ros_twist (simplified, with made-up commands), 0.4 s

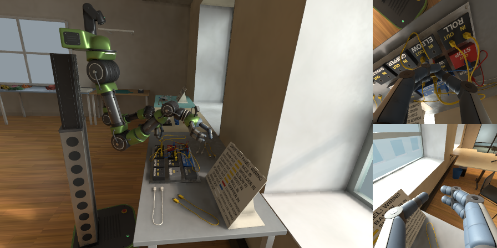R 471 -634 427, 15 -93 -34, -98 -19 9, 24, tips 0 -21 145, 12 20 146, -12 20 147. L 443 4 166, 16 -7 -98, 77 64 7, 0, tips 0 8 143, 12 2 142, -12 -13 147. Base. Camera 80 -1294 738, 38 87 -32, 92 -39 5

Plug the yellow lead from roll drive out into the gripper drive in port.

right_twist: {linear: {x: 0.000, y: 0.000, z: 0.000}, angular: {x: 0.00, y: 0.00, z: 0.00}}
right_gripper: {position: 0.024}
right_thumb: {thumb_x: 0.000, thumb_y: 0.000, thumb_z: 0.000}
right_index: {index_x: 0.000, index_y: 0.000, index_z: 0.000}
right_middle: {middle_x: 0.000, middle_y: 0.000, middle_z: 0.000}
left_twist: {linear: {x: -0.048, y: -0.176, z: -0.024}, angular: {x: -0.35, y: -0.81, z: 0.20}}
left_gripper: {position: 0.000}
left_thumb: {thumb_x: 0.000, thumb_y: 0.000, thumb_z: 0.000}
left_index: {index_x: 0.000, index_y: 0.000, index_z: 0.000}
left_middle: {middle_x: 0.000, middle_y: 0.000, middle_z: 0.000}
cmd_vel: {linear: {x: 0.000, y: 0.000}, angular: {z: 0.000}}
